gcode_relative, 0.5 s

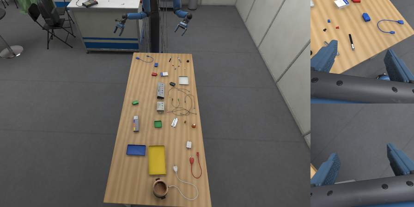R 203 -624 1029, 32 -65 -69, -91 -42 -2, 94. L 557 62 1084, 35 -72 -60, -87 -49 7, 94. Base. Camera 2236 -886 2206, -56 21 -80, 36 93 -1

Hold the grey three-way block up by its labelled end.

M100 (base) -8.3 -99.3 -1.1
